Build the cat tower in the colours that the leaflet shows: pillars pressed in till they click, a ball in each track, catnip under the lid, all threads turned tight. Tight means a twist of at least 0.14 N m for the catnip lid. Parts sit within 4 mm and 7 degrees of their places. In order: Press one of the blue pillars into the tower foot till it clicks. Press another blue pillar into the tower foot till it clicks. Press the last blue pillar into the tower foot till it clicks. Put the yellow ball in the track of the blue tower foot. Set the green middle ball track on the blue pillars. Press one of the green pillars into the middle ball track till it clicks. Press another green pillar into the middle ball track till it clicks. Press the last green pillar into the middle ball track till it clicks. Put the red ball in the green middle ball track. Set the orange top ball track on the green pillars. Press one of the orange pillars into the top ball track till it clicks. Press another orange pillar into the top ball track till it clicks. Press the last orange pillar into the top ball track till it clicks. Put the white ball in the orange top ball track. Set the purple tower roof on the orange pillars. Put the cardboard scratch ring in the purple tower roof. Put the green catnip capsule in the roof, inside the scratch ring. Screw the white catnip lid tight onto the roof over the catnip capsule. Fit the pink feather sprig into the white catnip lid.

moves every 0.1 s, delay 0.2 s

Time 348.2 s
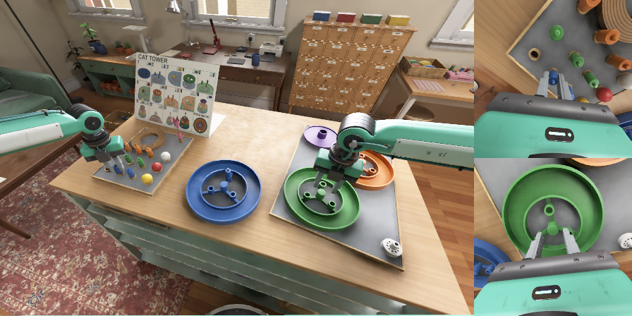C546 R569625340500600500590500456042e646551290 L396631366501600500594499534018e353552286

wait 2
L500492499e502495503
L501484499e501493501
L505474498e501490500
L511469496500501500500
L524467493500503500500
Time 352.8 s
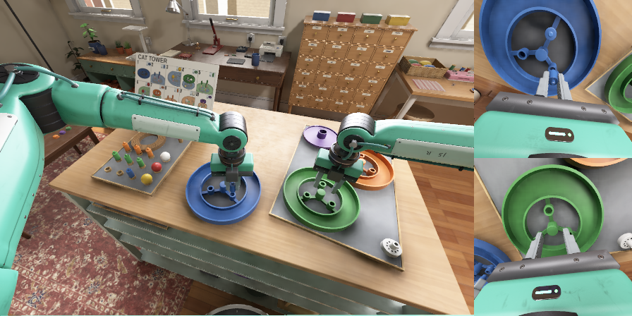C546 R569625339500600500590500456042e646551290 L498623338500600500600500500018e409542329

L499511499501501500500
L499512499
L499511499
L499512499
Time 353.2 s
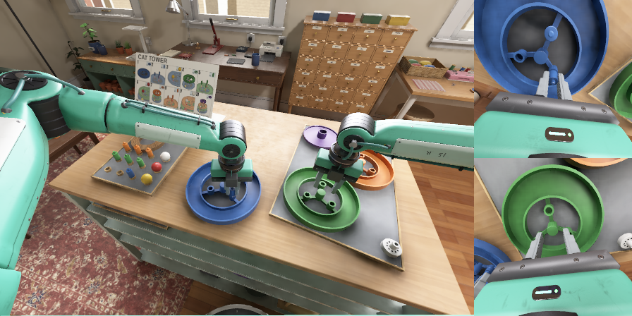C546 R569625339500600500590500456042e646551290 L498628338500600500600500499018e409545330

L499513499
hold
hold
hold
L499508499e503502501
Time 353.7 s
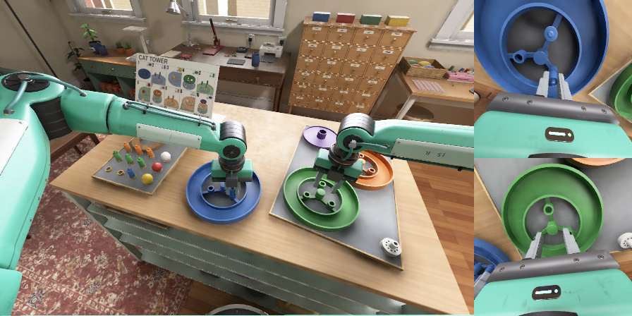C545 R569625340500600500590500456042e646551291 L498628339500600500600500499018e409546331

L499503499e501498500
L499500499
L499498499
L499497499
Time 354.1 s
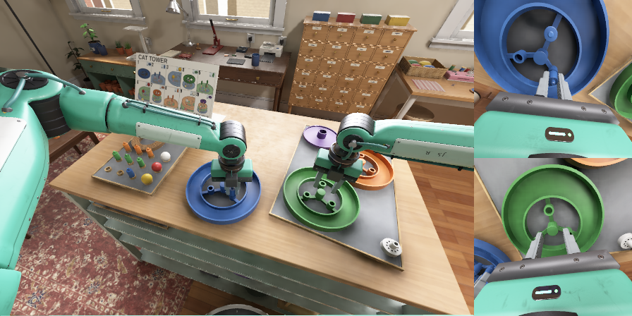C546 R569625340500600500590500456042e646551290 L498628339500600500600500499018e409545330

hold
hold
L499499499
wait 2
L499499499500500500500
L499499499500500500515
hold
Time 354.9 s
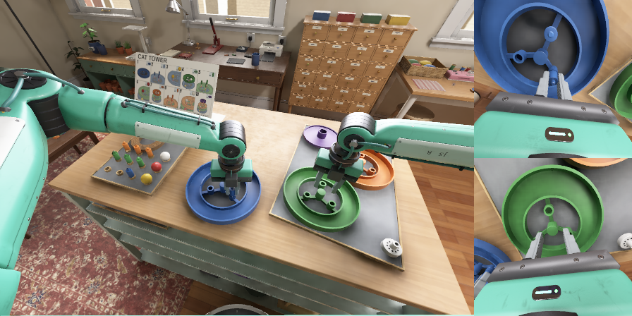C546 R569624339500600500590500456042e646551290 L498628338500600500600500499018e409545329

hold
hold
L499499499
L498489499
L497476499
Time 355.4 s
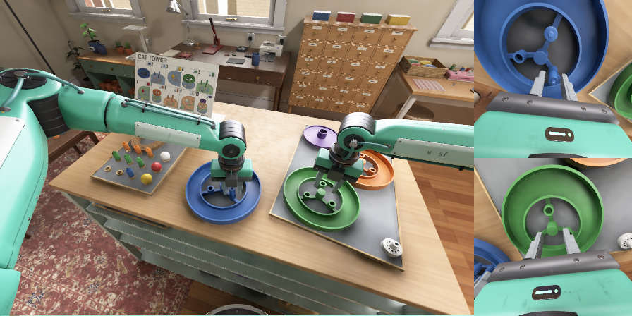C546 R569624339500600500590500456042e646551290 L498628338500600500600500499033e409545330

L485469502500499500500
L469469506500498500500
L455475510500497500500e460488481
L449482511500497500500e457492478
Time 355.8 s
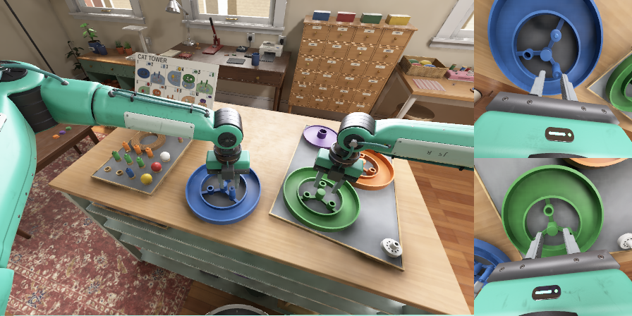C546 R569625339500600500590500456042e646551290 L494618339500600500600500500033e406541328

L447488512500497500500e456497476
L446491512500497501507e458500475
L446494512500497501500e460503474
L446495512500497500500e465504474
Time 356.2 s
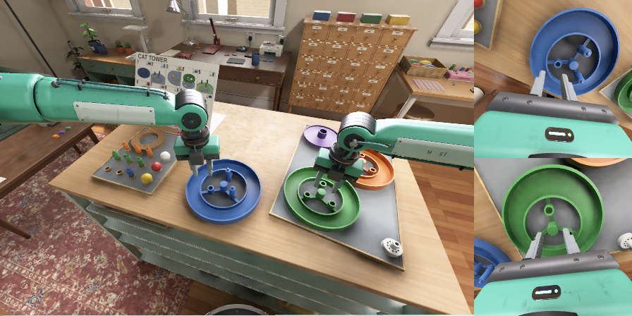C546 R569624339500600500590500456042e646551290 L474611345501600500600499504035e388537319

L446496512500497500500e467504473
L446497512500497501500e470506474
L446499512500497501500e472507474
L447500512500497500500e476506475
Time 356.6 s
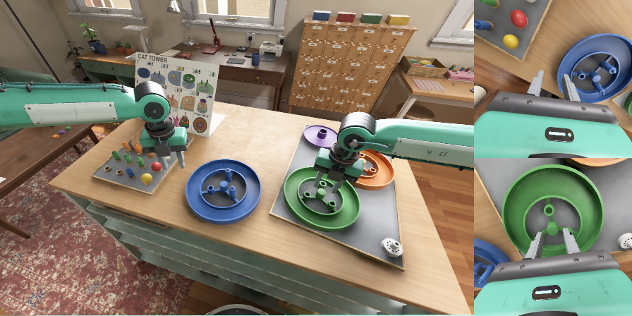C546 R569624339500600500590500456042e646551290 L451609350501600500600499509040e372538307

L447502512500497500500
L447503512500497501500
L448505512500497501500
L451508511
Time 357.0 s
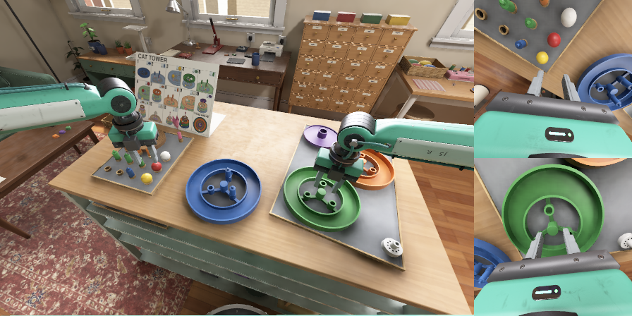C546 R569624340500600500590500456042e646551290 L429610356501600500599499513040e361541296

L460512508500498501500e491505488
L471516506
L485516503
L494514500
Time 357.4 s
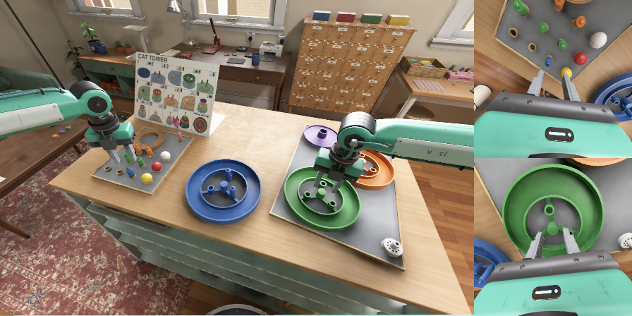C546 R569624340500600500590500456042e647551290 L411614361500600500599500516040e355545288

L499508499
hold
hold
hold
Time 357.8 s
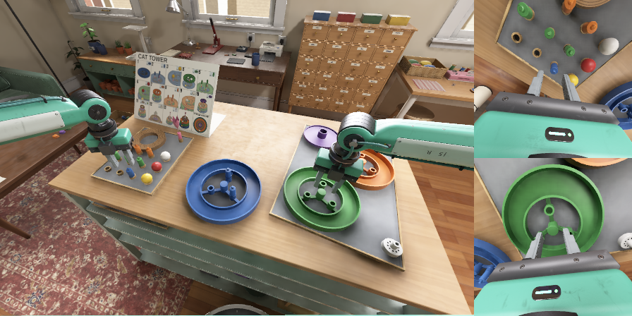C546 R569624339500600500590500456042e646551290 L408619361500600500599500516040e354546287

hold
hold
L502499499
hold
L502499499
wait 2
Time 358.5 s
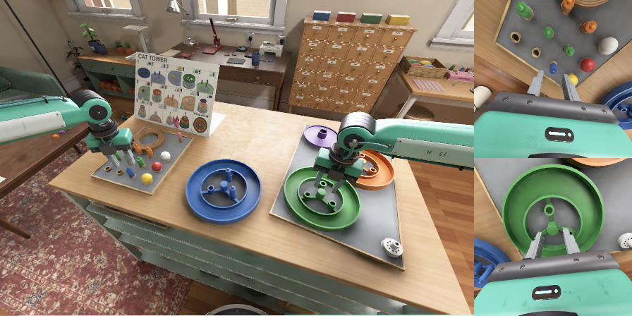C546 R569624340500600500590500456042e646551290 L409619361500600500599500516040e354546287

hold
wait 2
L500508500
L499518500500499499500
L499523499
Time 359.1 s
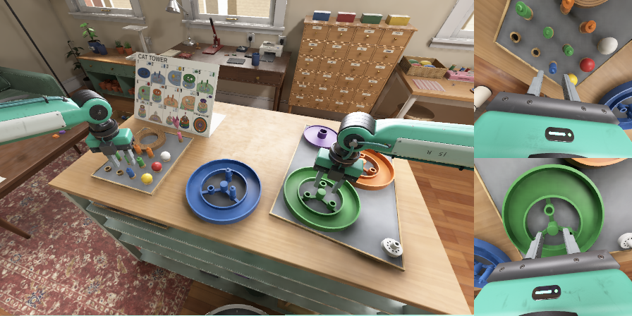C546 R569624340500600500590500456042e646551290 L409620361500600500599500516040e354546288

L500522499
L500517499
L500511499
hold
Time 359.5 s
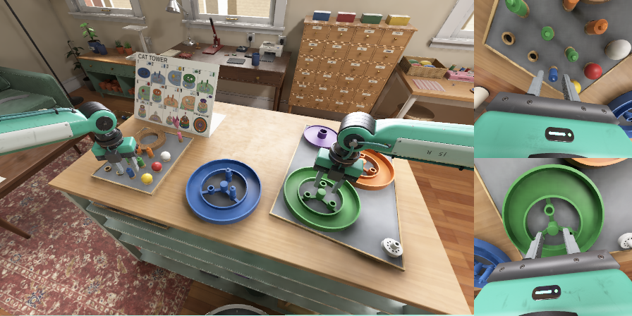C546 R569624340500600500590500456042e646551290 L409629361501600500599500517040e354550289

L501501499
hold
L500499499501500500461
hold
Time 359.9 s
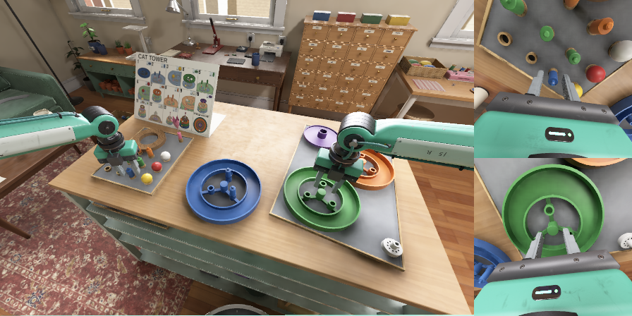C546 R569624340500600500590500456042e646551290 L409631362501600500599499517040e355551289

hold
hold
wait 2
L501492499
L501484499e502492502
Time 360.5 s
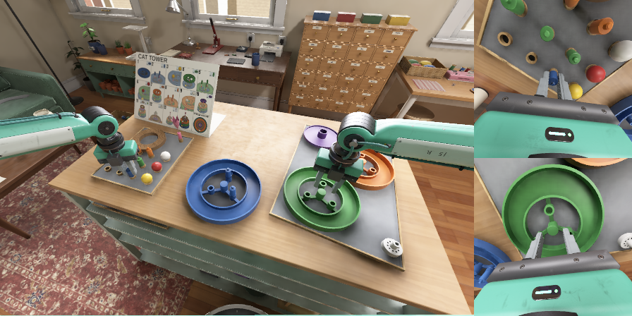C546 R569624340500600500590500456042e646551290 L408631362501600501599499517018e354551289

L505474498
L511468496500501500500
L526469493499502500500
L540473491500503500500
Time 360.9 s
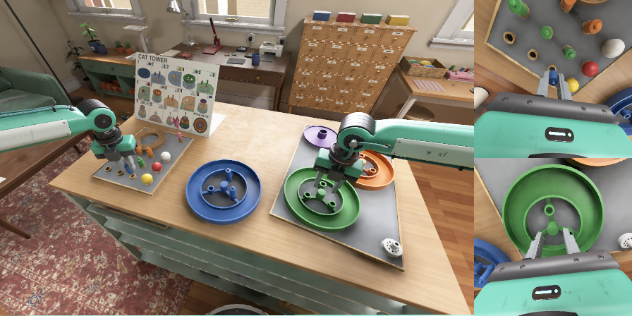C546 R569625339500600500590500456042e646551290 L410624361501600501599499517018e354549288

L549482488500503501500e517487521
L552487488500503500500e520488524
L553492487500504500500e522491526
L554494487500504499500e525494528
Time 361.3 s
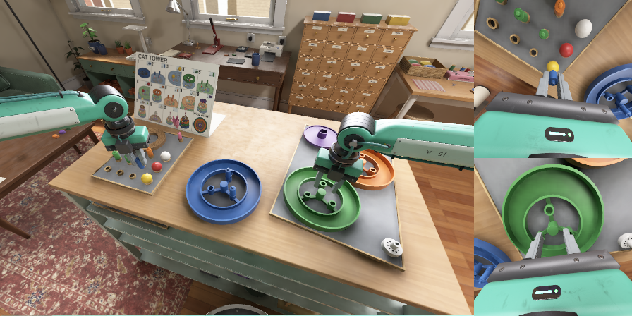C546 R569624340500600500590500456042e646550290 L426614357500600501599500513018e358543293

L554498486500504499500e528495529
L554500487500504500500e529496529
L553501487500504500500e532496529
L553503487500504499500e536498529
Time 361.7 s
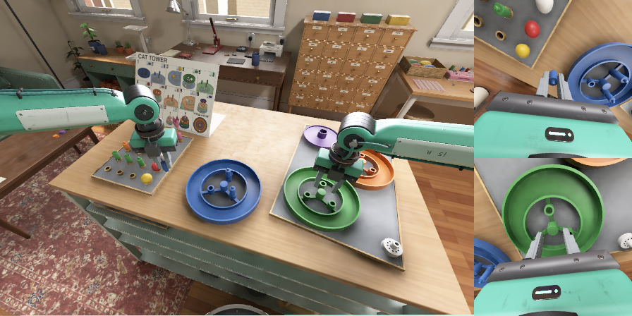C546 R569624340500600500590500456042e646551290 L448613352500600500600500507018e368540304

L550506487500504499500e536500527
L547508488501503500500e535502525
L538511490501502500500e532505521
L528514493500502499500e523507515
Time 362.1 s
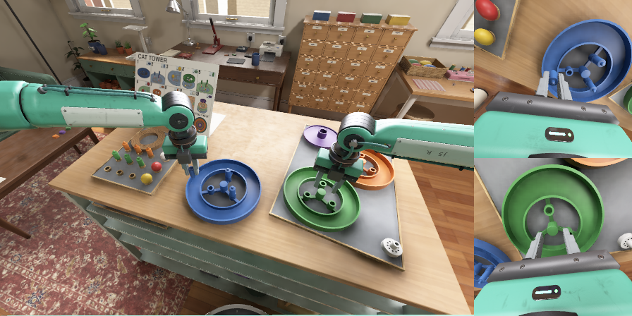C546 R569624339500600500590500456042e646551290 L470615347500600500600500502018e382539315

L515514496
L506511498
L500506498
hold
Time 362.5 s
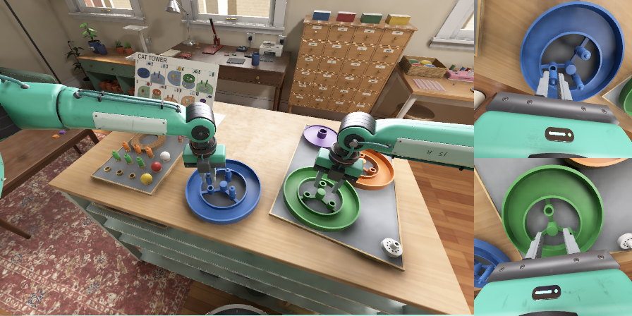C546 R569624339500600500590500456042e646551290 L480620344500600501600500500018e392541322

hold
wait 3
L498500500
hold
hold
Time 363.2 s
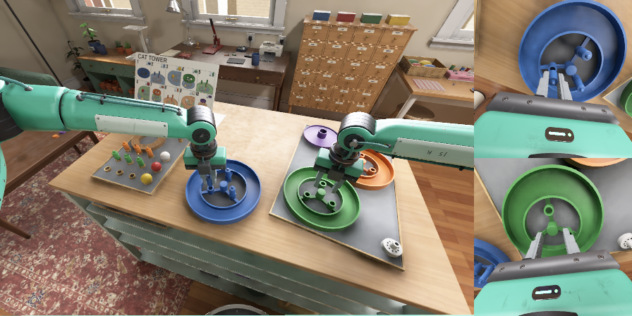C546 R569624339500600500590500456042e646551290 L480621344501600501600499500018e392542322

hold
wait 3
L500504498
L500510497
L499512498
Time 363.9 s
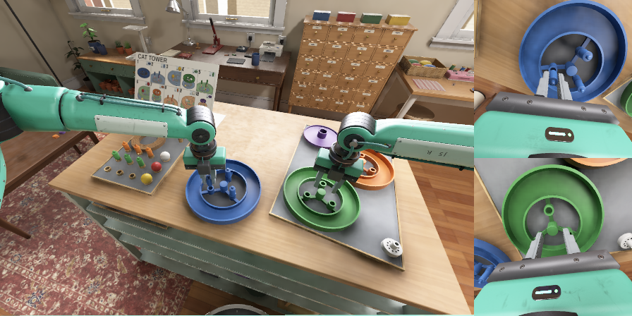C546 R569624339500600500590500456042e646551290 L480622344501600501600499500018e392542322

L499510499
L499510499
L500512499
L500511499
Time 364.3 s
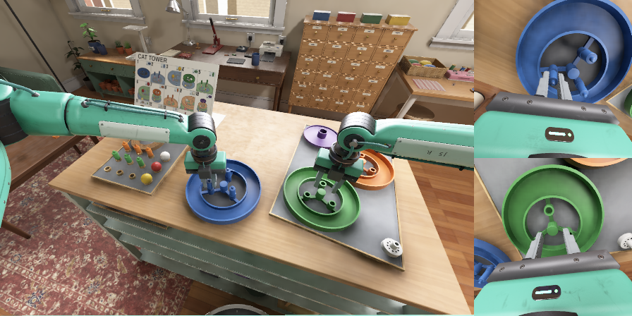C546 R569624339500600500590500456042e646551290 L480626344501600501600499500018e393544323

L499512498
L499512498500500500500
hold
hold
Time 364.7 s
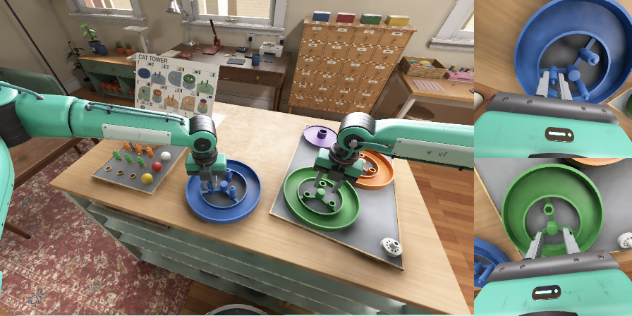C545 R569624340500600500590500456042e646551291 L480628345501600501600499500018e393546324

hold
L499507498
L499503498
L499500498
L500497498
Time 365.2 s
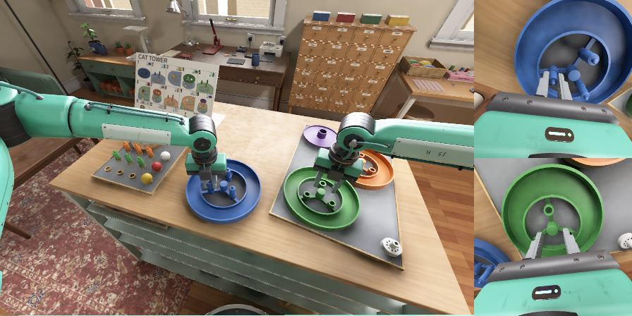C545 R569624340500600500590500456042e646551290 L480628345501600501600499500018e393546324

hold
hold
L499499498
hold
hold
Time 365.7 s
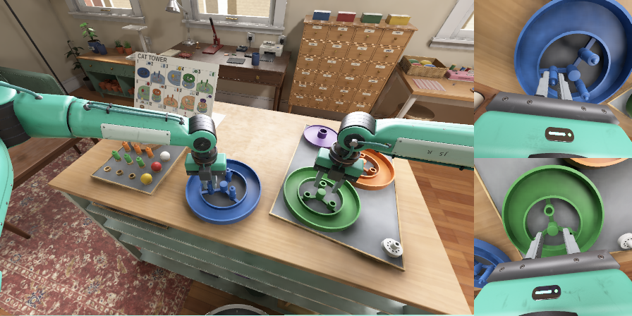C546 R569624339500600500590500456042e646551289 L480628344501600501600499500018e393546323

hold
L499499499
hold
hold
hold
L499499499500500500515
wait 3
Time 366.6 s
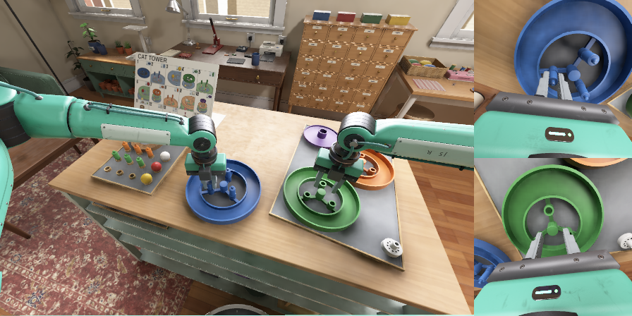C546 R569624339500600500590500456042e646551290 L480628344501600500600499500026e393546323

L500496499
L500485499
L496472499
L483466502
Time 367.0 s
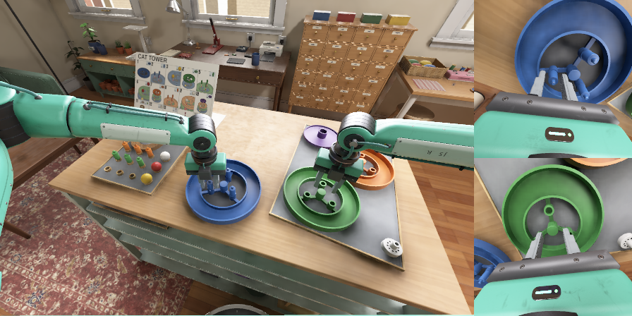C546 R569624339500600500590500456042e646551290 L480627344501600500600499500033e393546323

L468467504
L456477507e468490477
L448488509500500501520
L445496510
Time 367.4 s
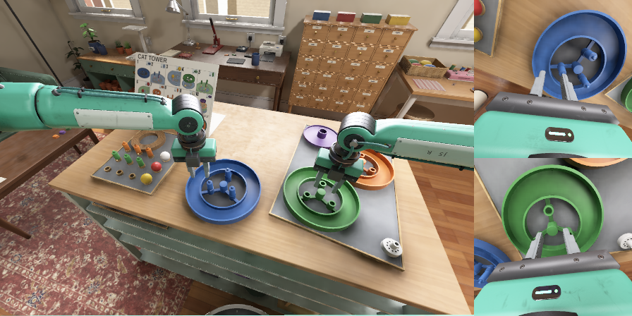C546 R569624339500600500590500456042e646551290 L471614346501600501600499500033e386541318

L445499510
L445502510e469506472
L446505509e474506474
L449508509e477508476
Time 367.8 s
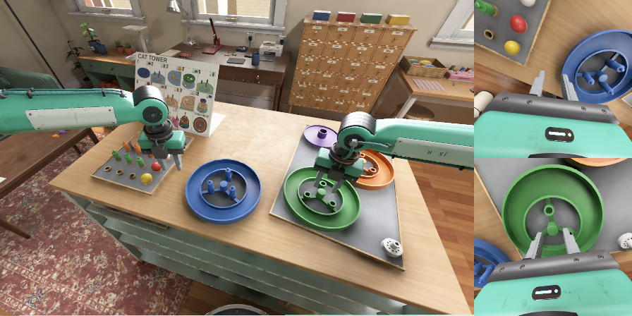C546 R569624339500600500590500456042e646551290 L449612351500600501600500500045e371541307

L453511508e481510479
L462515507
L473517504
L486515502500500501500
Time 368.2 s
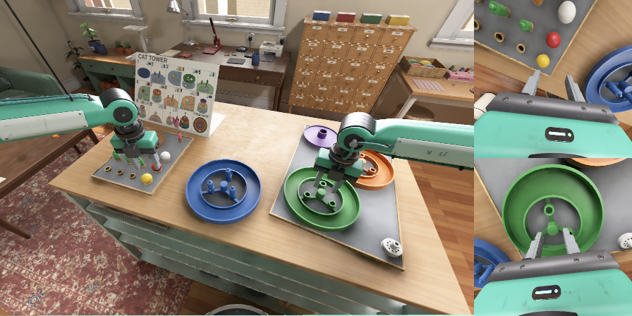C546 R569624340500600500590500456042e646551290 L429616355500600501600500500053e360544295

L496512500
L501506499
L501501499500500500500
L500499499
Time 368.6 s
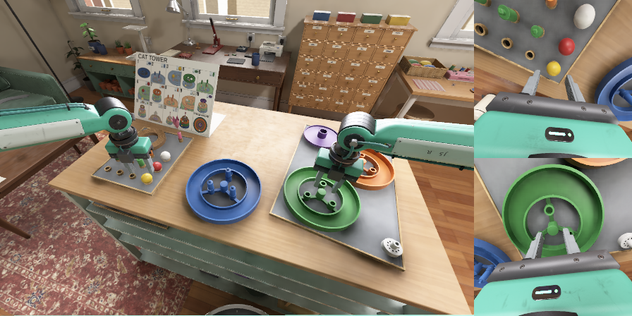C546 R569624340500600500590500456042e646551290 L424622356500600500600500499053e358547293

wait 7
L501499499
hold
hold
L500501499
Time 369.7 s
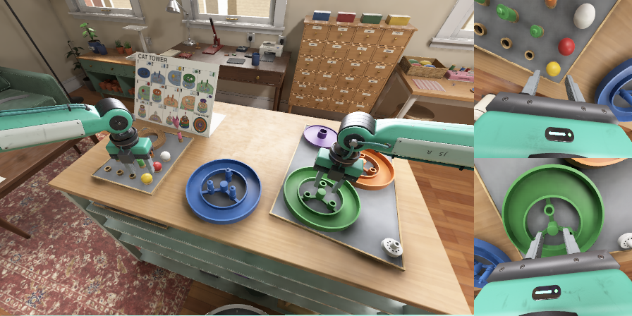C546 R569624340500600500590500456042e646551290 L424622356500600500600500499053e358547293

L500508499
L501516500
L500520500
L500520499
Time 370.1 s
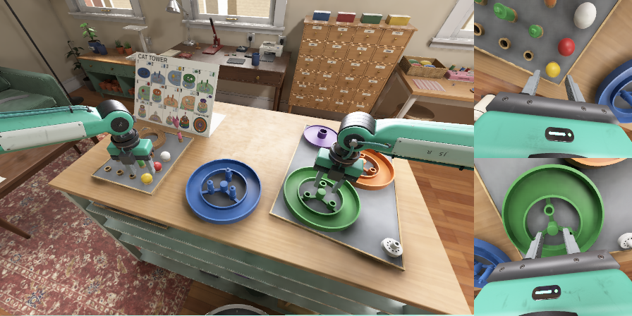C546 R569624340500600500590500456042e646551290 L424625356500600500600500499053e358548293

L500516498
L500510499500500500500e503503504
L500504499e503500504
Le502499502
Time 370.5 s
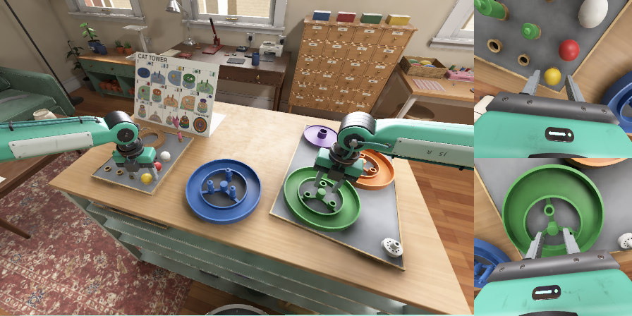C546 R569624339500600500590500456042e646551290 L424632356500600500600500500053e358551295

L500499499
L500500499500500500478
hold
hold
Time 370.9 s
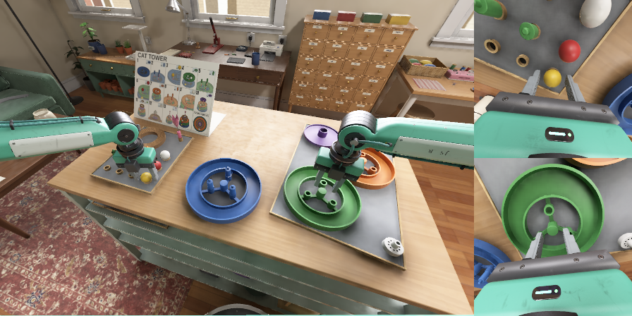C546 R569623340500600500590500456042e646550290 L424632356500600500600500500049e359550295

hold
hold
L500499499500500500494
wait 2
Re499495502 L502492498e501494502
L506485496500501500500e502489502
L517480490500502500500
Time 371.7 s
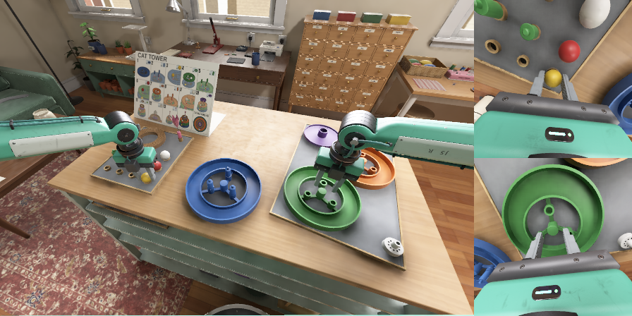C546 R569623340500600500590500456042e646550290 L424632356500600500600500500034e359550295

L529481483500504500500
L539481479500505500500
L544486475500506500500
L546489474500507499500e517492519
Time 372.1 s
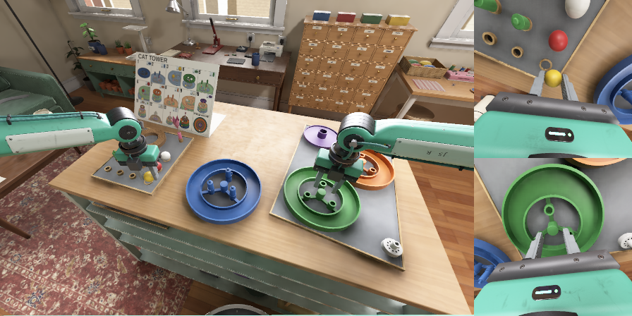C546 R569624339500600500590500456042e646551290 L431627353500600500600500497034e360547296

L546491474500508499500e523492523
L546493474500508500500e526493525
L546494474500507500500e527495525
L546495474500507499500e530496525
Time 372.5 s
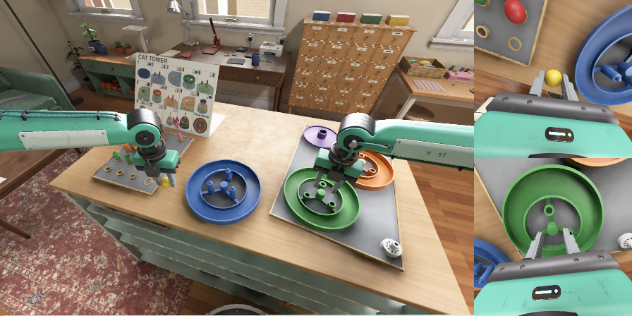C546 R569625340500600500590500456042e646551290 L449623342500600500599500487034e367544304

L546496474499507499500e534497526
L544499475499506500500e536499526
L541501477500506500500e536500524
L533505481500505499500e531504519
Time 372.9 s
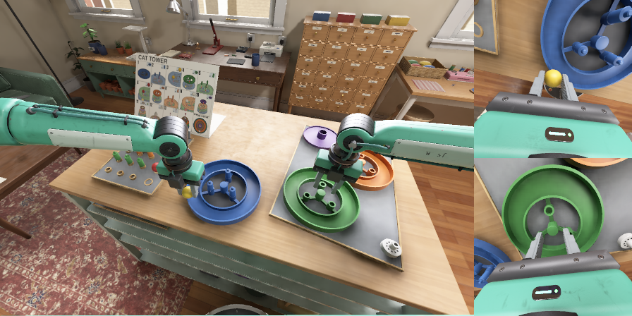C546 R569625340500600500590500456042e646551290 L468621332500600500597500477034e380542314

L524509485500503499500e523506514
L513512491
L505511496
hold
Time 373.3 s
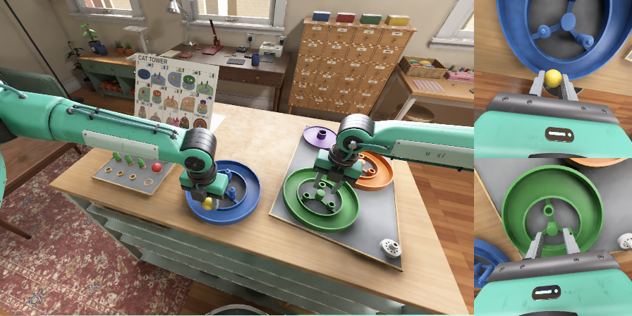C546 R569626339500600500590500456042e646551290 L482623324500600500595500470034e392543323

L499502499
hold
hold
hold
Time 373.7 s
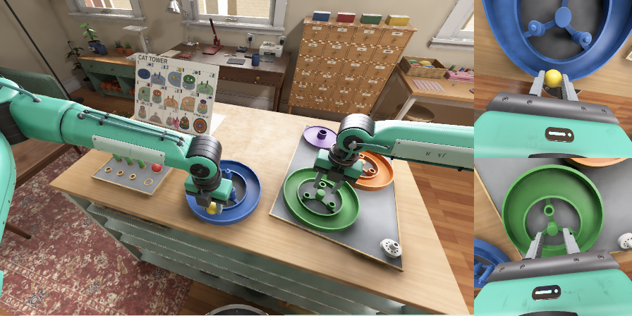C546 R569625339500600500590500456042e646551290 L484626323500600500595500470034e394545324

hold
L499499499
L498499499
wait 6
L499507499
L499515499
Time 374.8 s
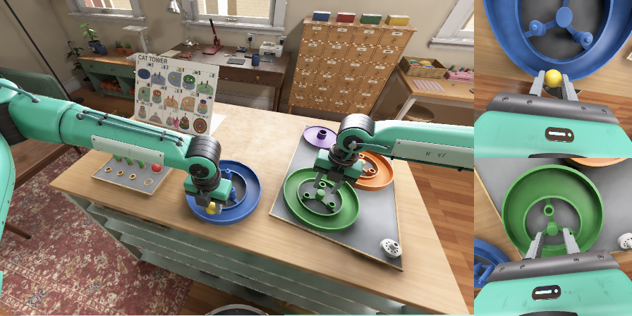C546 R569625339500600500590500456042e646551290 L483626323500600500595500470034e394545324

R499499499 L499517499
L498513499500500500512
L499507499
L499502499
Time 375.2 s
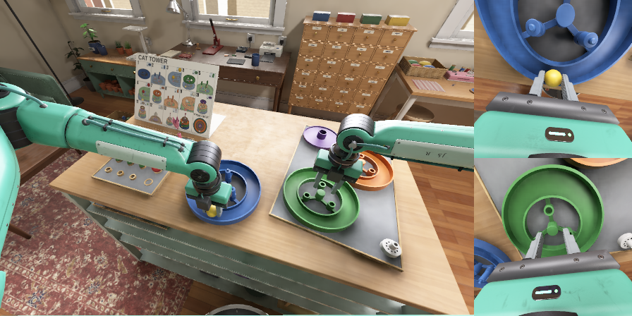C546 R569625339500600500590500456042e646551290 L483631323500600500595500470034e395548324

hold
hold
hold
R499507499 L500489499
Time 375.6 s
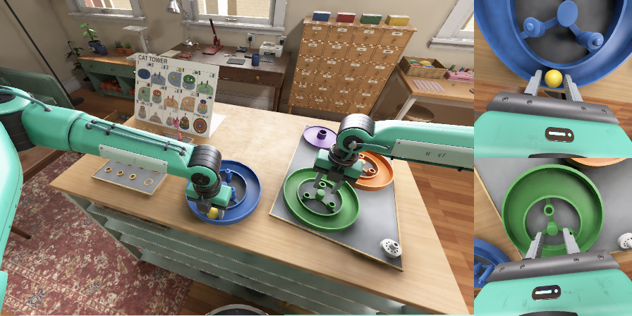C546 R569625339500600500590500456042e646551290 L483633323500600500595500470046e395549324

R499515498 L500479499
R499520498 L499478499e498485497
R500519498 L499484499
R500514499 L500491499
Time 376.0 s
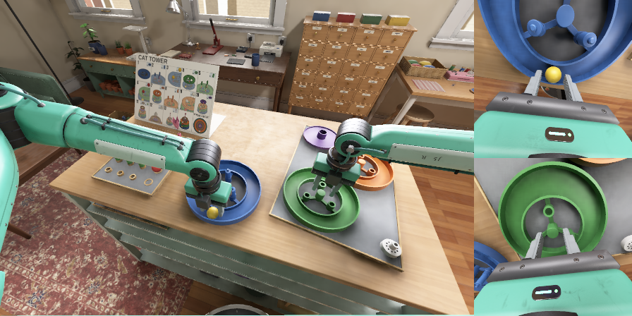C546 R569630339500600500590500456042e646552290 L483628323500600500595500470046e394547324

R499509499
R499504499 L499499499
R499501499
hold
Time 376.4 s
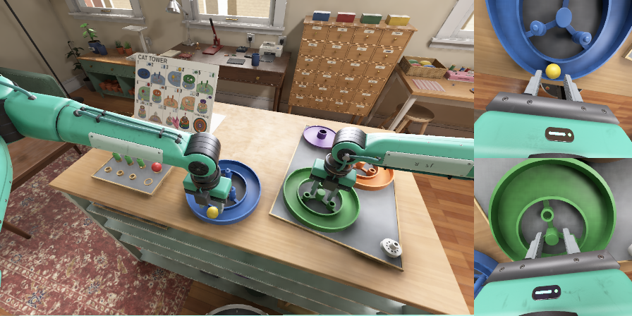C546 R569635339500600500590500456042e645555291 L483625323500600500595500470046e394544323

R499499499500500500460
R499499499500500500460
R499499499500500499465
hold
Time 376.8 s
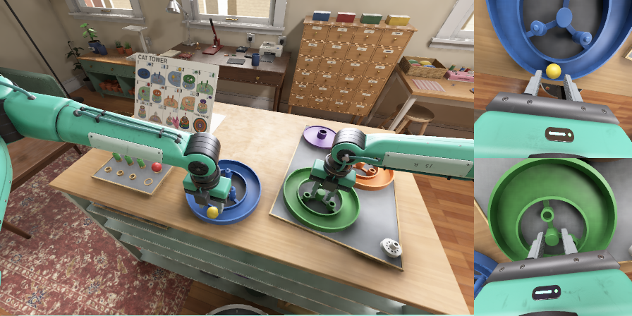C546 R569635339500600500590500456027e645555291 L483625323500600500595500470046e394544323

hold
R500499499500500500500
hold
hold
R499499499
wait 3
R498498499
hold
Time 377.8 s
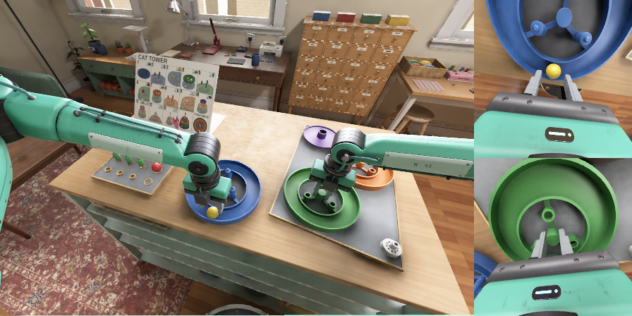C546 R569635339500600500590500456025e645555291 L483625323500600500595500470046e394544323

hold
hold
R498491499 L491493504
R494482499 L481487510500498500500
R482474500500499500500 L467485518500496500500
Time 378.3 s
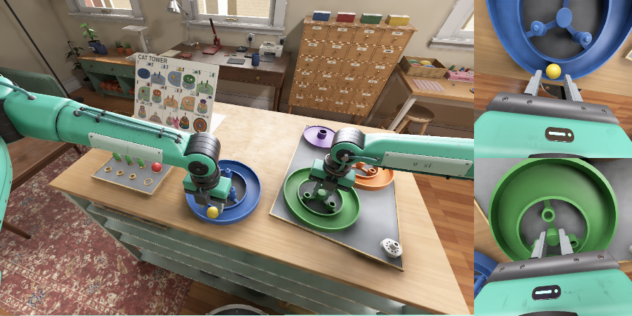C546 R569635339500600500590500456025e645555292 L483625323500600500595500470046e394544323

R469471502500498500500e482486522 L457488524500495500500
R458473503500498500500e473485531 L452490528500495500500
R452476504500498500500 L451491528500494500500
R450480504500497500500 L452491528501493500500
